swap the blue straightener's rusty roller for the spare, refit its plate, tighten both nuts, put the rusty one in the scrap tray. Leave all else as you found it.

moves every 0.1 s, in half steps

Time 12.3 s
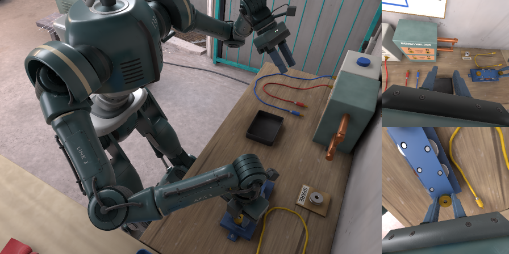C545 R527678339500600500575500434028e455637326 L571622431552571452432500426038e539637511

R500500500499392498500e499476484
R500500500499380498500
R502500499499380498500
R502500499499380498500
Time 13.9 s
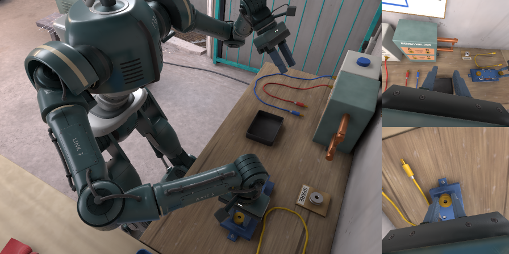C545 R527678338499600500409499542028e455622319 L571622431552571452432500426038e539637511

R503498501499378498500e501482494
R503498501501378497500
R503498501501378497500
R503498501499378498500
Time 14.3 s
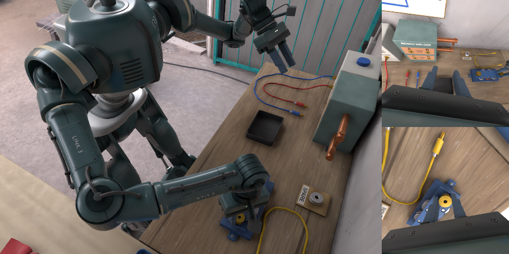C545 R527678338499600500410499457028e455619318 L571622431552571452432500426038e539637511

R503498501499378498500
R503498501501378497500
R501498502501404497500e499486496
R501498502501452497500
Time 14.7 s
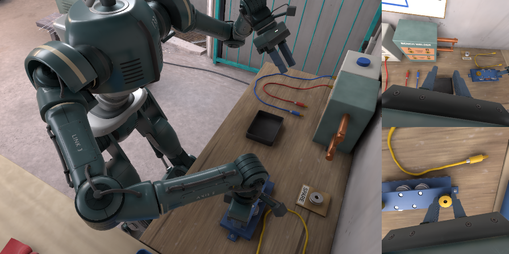C545 R527678339500600500469500405028e456617317 L571622431552571452432500426038e539637511

hold
hold
R503498501500500500510
R503498501500500500508
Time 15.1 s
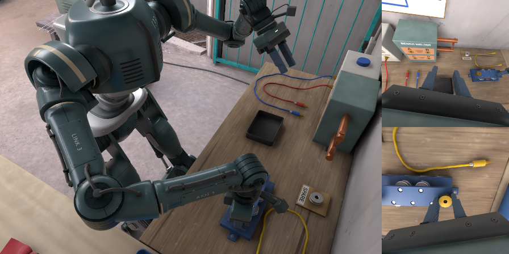C545 R527678339500600500475500403029e456617317 L571622431552571452432500426038e539637511

hold
R497502499
R497502499500508500500
R499502498502548499500
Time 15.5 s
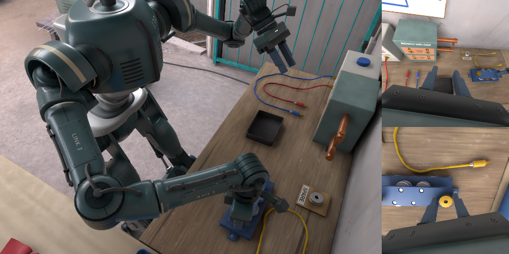C545 R527678339500600500474500403036e456617317 L571622431552571452432500426038e539637511

R500500500502592499500
R500500500500616500500
R500500500500620500500
R498502501501622502500e499510503
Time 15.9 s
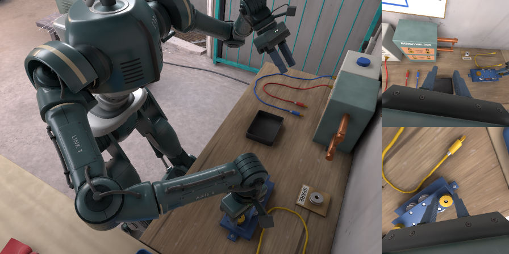C545 R527678339501600500415500447036e455619318 L571622432552571452432500426038e539637511

R500500500502622499500
R500500500502622499500
R500500500501622502500
R500500500501622502500e502508503
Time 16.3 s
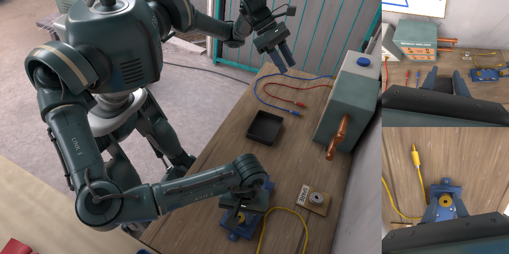C545 R527678339500600500405500532036e455622318 L571622431552571452432500426038e539637511

R501500502500620500500
R500500500500620500500
R500500500502622499500
R500500500502622499500
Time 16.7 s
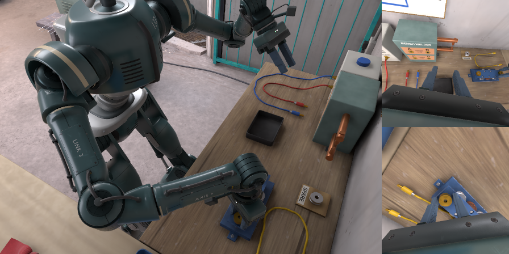C545 R528678339501600500464500593036e455624319 L571622431552571452432500426038e539637511

R498500501503622501500
R500500500501620502500e502510506
R500502500500620500500
R500500500500620500500
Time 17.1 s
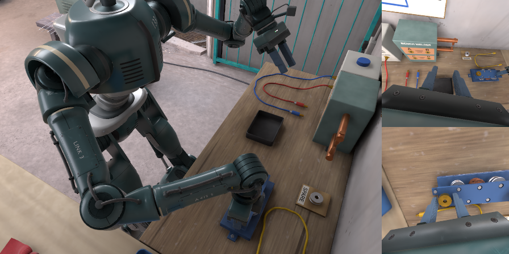C545 R528678339500600500548500588036e454627321 L571622431552571452432500426038e539637511

R500500500502622499500
R500500500502622499500
R500500500501622502500e498516508
R500500500501620502500
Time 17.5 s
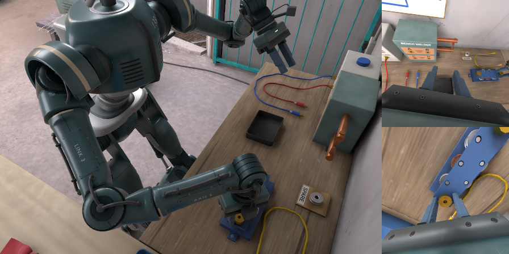C545 R527678339500600500598500520036e454632323 L571622431552571452432500426038e539637511

R500500500500622500500
R500502500500622500500
R500500500500614500500e500516510
R500500500500572500500
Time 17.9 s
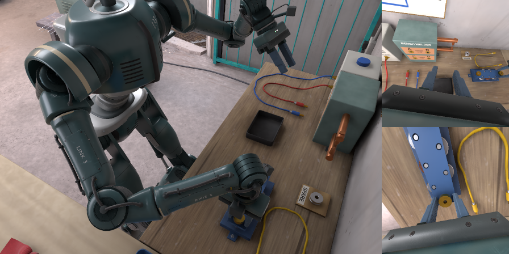C545 R527678339500600500579500439036e455636325 L571622431552571452432500426038e539637511

R500500500500528500500
hold
hold
R500500500500500500464
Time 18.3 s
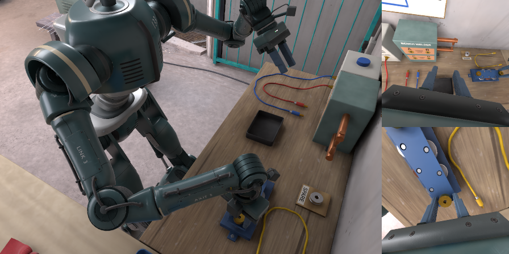C545 R527678339500600500571500429036e455636325 L571622431552571452432500426038e539637511

hold
hold
hold
R500500500500492500500
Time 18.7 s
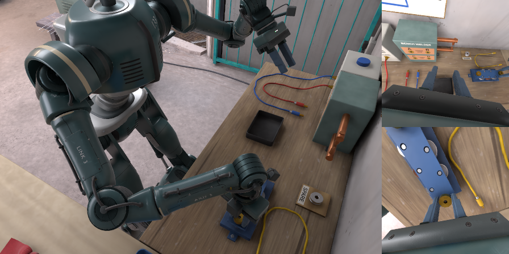C545 R527678339500600500571500429028e455636325 L571622432552571452432500426038e539637511

R500500500500450500500
R500500500499406498500
R500500500499384498500
R502500499499380498500
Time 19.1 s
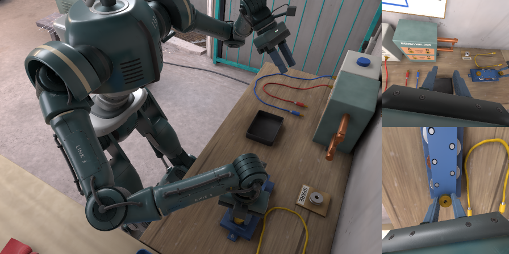C545 R527678339500600500597500477028e455634324 L571622431552571452432500426038e539637511

R502500499499378498500
R502500499499378498500e501476487
R502500499499380498500
R502500499499380498500
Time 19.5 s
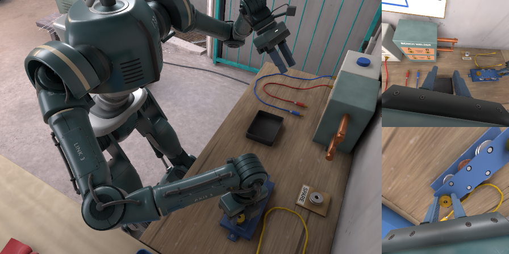C545 R527678339500600500580500559028e454629321 L571622432552571452432500426038e539637511

R502500499499378498500
R503500501499378498500
R503500501499378498500e500478490
R503498501499378498500
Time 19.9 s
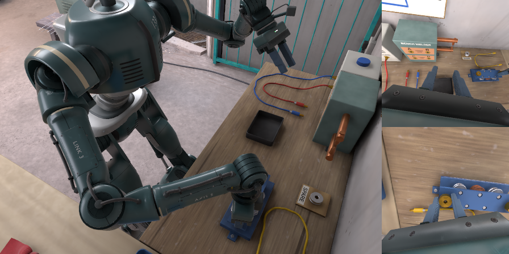C545 R527678339500600500506500600028e455626320 L571622431552571452432500426038e539637511

R503498501499378498500
R503498501499378498500
R503498501499378498500
R503498501499378498500
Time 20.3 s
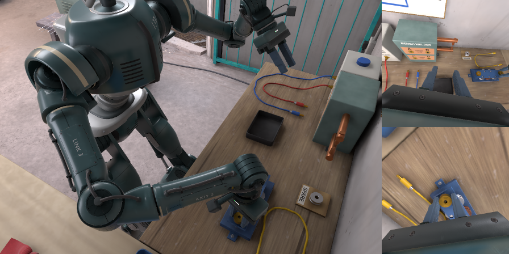C545 R527678338499600500427499569028e455623319 L571622431552571452432500426038e539637511

R503498501499378498500
R503498501499378498500e501482494
R503498501499380498500
R501498502499378498500
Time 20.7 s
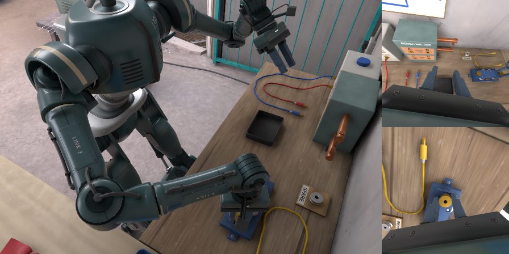C545 R527678338499600500401499489028e455620318 L571622431552571452432500426038e539637511

R501498502499378498500
R501498502501378497500
R501498502501380497500e499484496
R501498502499386498500
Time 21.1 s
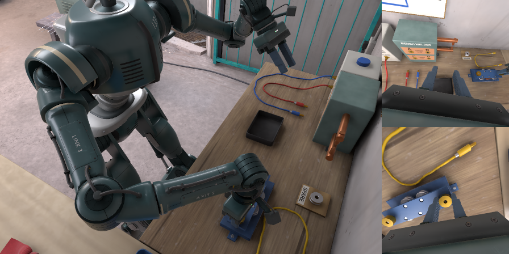C545 R527678338500600500445500417028e455618317 L571622431552571452432500426038e539637511

R501498502499426498500
hold
R501498502500496500500
hold
hold
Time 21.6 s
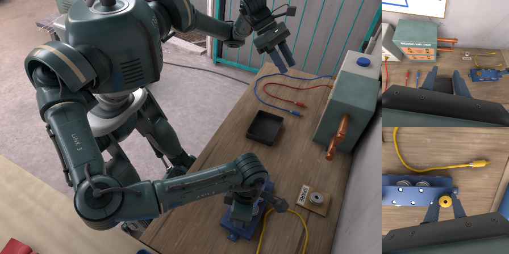C545 R527678339500600500475500403028e456616317 L571622431552571452432500426038e539637511

R501498502500500500510
R501498502500500500508
hold
R499502498
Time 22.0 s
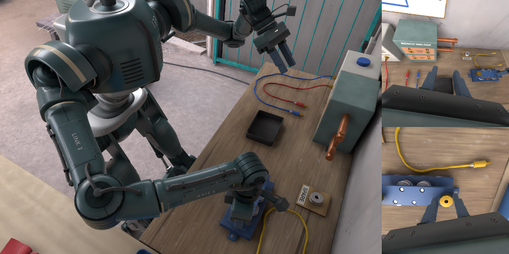C545 R528677339500600500475500403036e456616317 L571622432552571452432500426038e539637511

R499502498500508500500
R499502498502550499500
R499500498502594499500
R500500500500616500500
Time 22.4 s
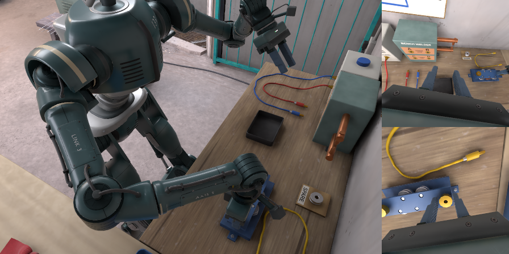C545 R527678339501600500444501417036e455618317 L571622431552571452432500426038e539637511

R500500500500620500500
R500500500501622502500e501504502
R500500500503622501500
R501500502502620499500
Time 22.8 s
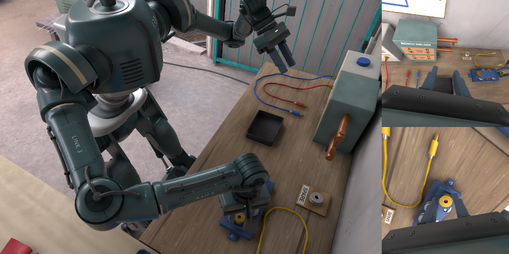C545 R528677339500600500401500489036e455619318 L571622431552571452432500426038e539637511

R498502501500622500500
R500500500500622500500
R500500500501622502500
R500500500503622501500
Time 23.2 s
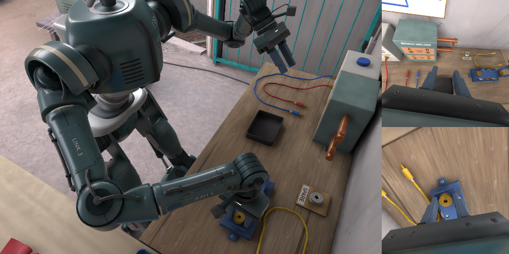C545 R527678339501600500421501561036e455623319 L571622431552571452432500426038e539637511

R500500500500620500500e501510504
R500500500500620500500
R500500500500620500500
R500500500502622499500
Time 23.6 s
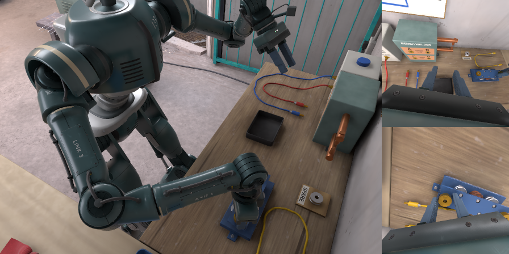C545 R527678339500600500506500600036e455626320 L571622431552571452432500426038e539637511

R500500500502622499500e498512504
R500500500503622501500
R500500500501622502500
R498502501500622500500
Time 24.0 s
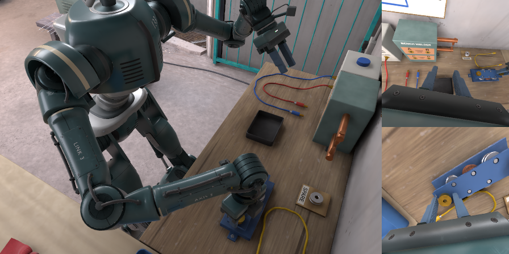C545 R527678339500600500581500559036e455629321 L571622431552571452432500426038e539637511

R500500500500620500500
R500500500502620499500e498516508
R500500500502622499500
R500500500500622500500
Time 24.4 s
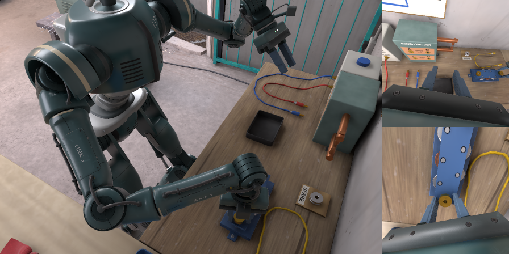C545 R527678339501600500597499476036e454633323 L571622431552571452432500426038e539637511

R500500500501612502500
R500500500500572500500
R500500500500528500500
hold
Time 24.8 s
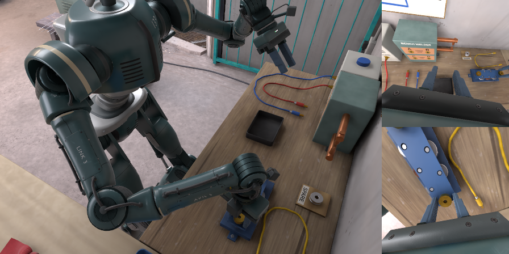C545 R527678339500600500571500430036e455636326 L571622431552571452432500426038e539637511

R500500500500500500500
hold
hold
R500502500500500500464
hold
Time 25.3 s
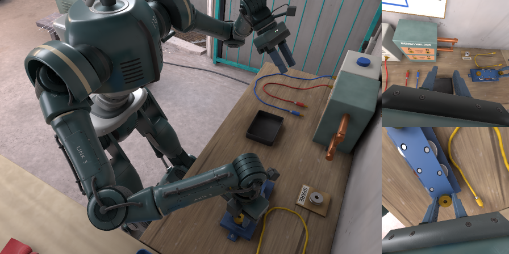C545 R527678339500600500571500429029e455636326 L571622432552571452432500426038e539637511

R500500500
hold
R500500500500492500500
R500500500500450500500
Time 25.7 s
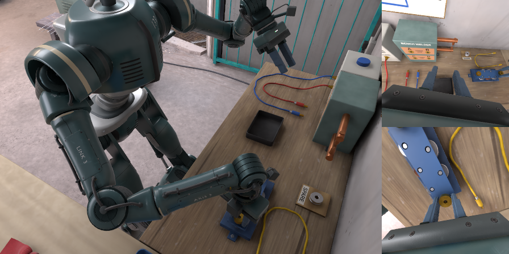C545 R527678339500600500575500433028e455636326 L571622431552571452432500426038e539637511

R500500500500406500500e500478486
R500500500499384498500
R502500499499380498500
R502500499497378499500
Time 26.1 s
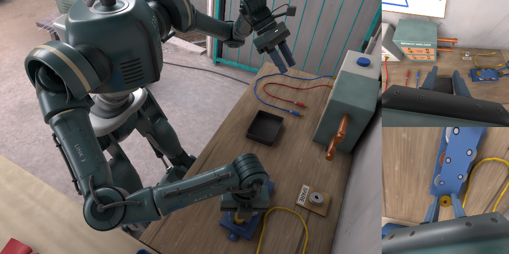C545 R527678339500600501600500509028e454632323 L571622432552571452432500426038e539637511

R502500499497378499500
R502498499499380498500e501476487
R502498499499380498500
R502498499499378498500
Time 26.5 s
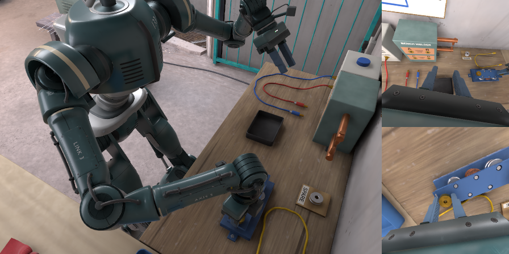C545 R527678339500600500557500582028e454628321 L571622432552571452432500426038e539637511

R503498501499378498500
R503498501499378498500
R503498501499378498500
R503498501499378498500e500480493
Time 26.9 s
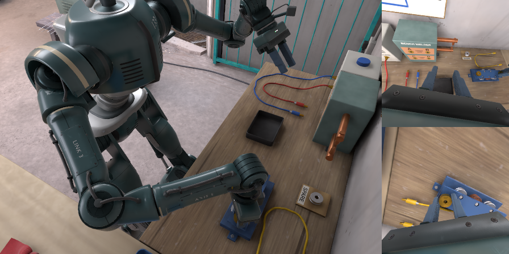C545 R527678339500600500484499599028e455625320 L571622431552571452432500426038e539637511

R503498501499378498500
R503498501499378498500
R503498501499378498500
R503498501499378498500
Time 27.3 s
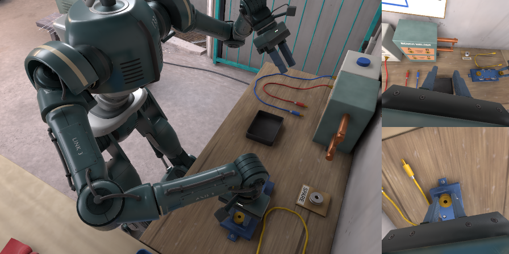C545 R527678338499600500409499542028e455622319 L571622431552571452432500426038e539637511

R503498501499378498500
R503498501501380497500e498484494
R503498501501378497500
R501498502499378498500
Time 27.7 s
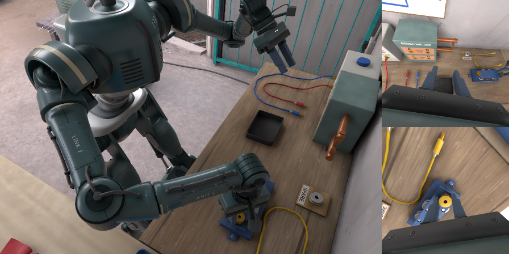C545 R527678338499600500406499467028e455619318 L571622431552571452432500426038e539637511

R501498502499378498500
R501498502501378497500
R501498502501386497500e499486496
R501498502499426498500
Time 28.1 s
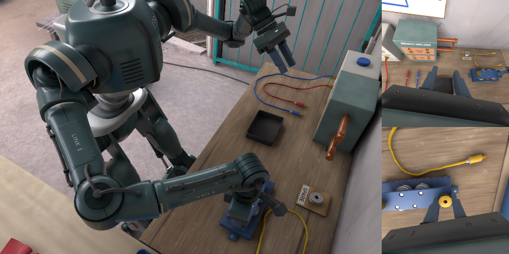C545 R527678339500600500470500405028e456617317 L571622431552571452432500426038e539637511

hold
hold
hold
R501498502502500499510
R501498502502500499508
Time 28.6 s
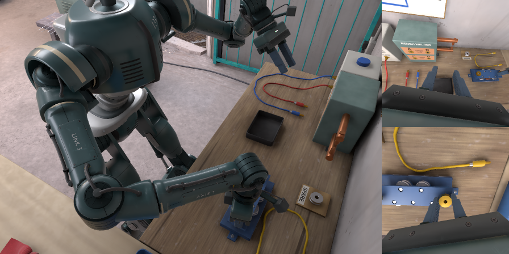C545 R527678339500600500475500403028e456616317 L571622431552571452432500426038e539637511

hold
R499502498
R499502498500526500500
R499502498500572500500
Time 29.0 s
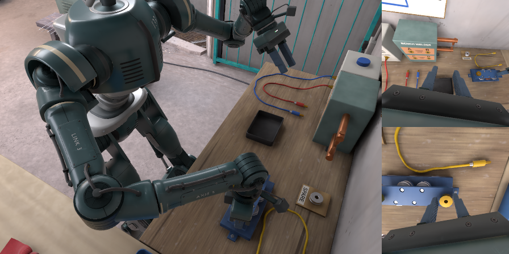C545 R528677339500600500469501405036e455617317 L571622431552571452432500426038e539637511

R499500498500608500500
R500500500500620500500
R500500500500622500500e501506502
R500500500501622502500
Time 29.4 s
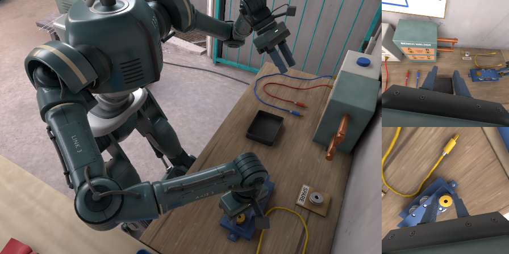C545 R527677339500600500410500457036e455619318 L571622432552571452432500426038e539637511

R500500500502622499500
R500500500502622499500
R500500500500622500500
R500500500501620502500e501508504
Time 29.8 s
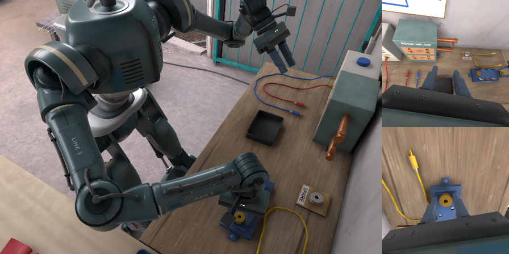C545 R527677338501600500409501542036e455622318 L571622431552571452432500426038e539637511

R501500502503620501500
R500500500502622499500
R498502501500622500500
R500500500500622500500
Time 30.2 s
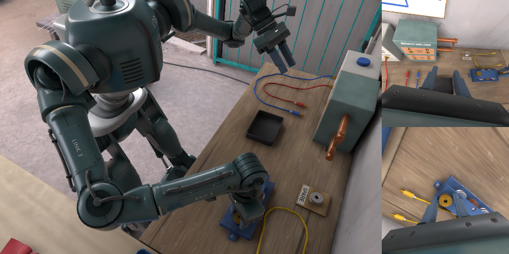C545 R527677338501600500464500593036e454624319 L571622431552571452432500426038e539637511

R500500500503622501500e501512504
R500500500503620501500
R500500500500622500500
R500500500500620500500
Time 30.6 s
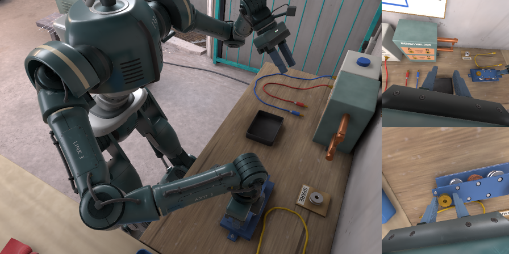C545 R527677339500600500557500582036e455627321 L571622431552571452432500426038e539637511

R500500500500620500500
R500502500502622499500e500514507
R500500500502622499500
R500500500500622500500
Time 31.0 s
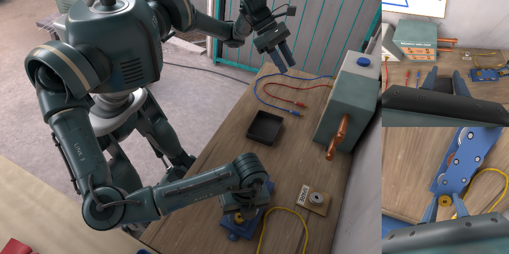C545 R527677338501600500600499509036e454631322 L571622431552571452432500426038e539637511

R498500501501620502500
R500500500500622500500
R500500500500596500500e500514507
R500500500500548500500
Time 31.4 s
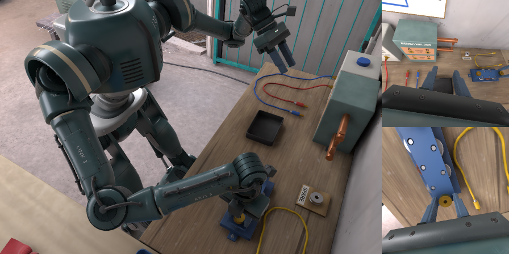C545 R527677339500600500575500434036e455635325 L571622431552571452432500426038e539637511

hold
hold
R500500500500500500500
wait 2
R500500500500500500464
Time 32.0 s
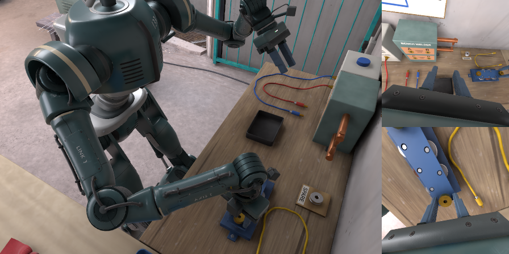C545 R527677339500600500571500429036e455635325 L571622431552571452432500426038e539637511

hold
hold
hold
hold
hold
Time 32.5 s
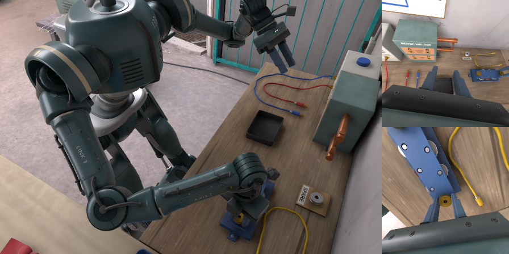C545 R527677339500600500571500429028e455635325 L571622431552571452432500426038e539637511

R500500500500474500500
R500500500500428500500
R500500500500392500500
R500500500500380500500
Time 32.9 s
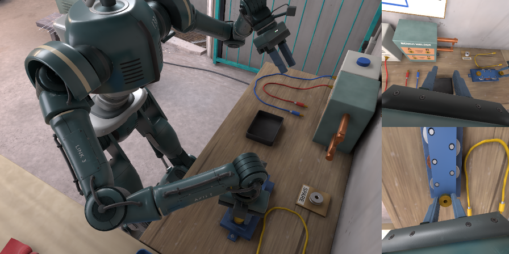C545 R527677339500600500597500477028e455633324 L571622431552571452432500426038e539637511

R502500499499378498500e498476487
R502500499499378498500
R502500499499378498500
R502500499499380498500
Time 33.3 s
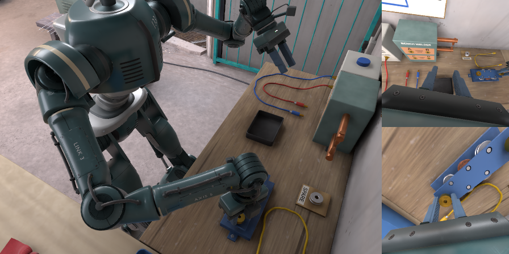C545 R527677339500600500580500560028e454629321 L571622432552571452432500426038e539637511

R502500499499378498500
R503500501499378498500
R503500501499378498500e502480492
R503500501499378498500
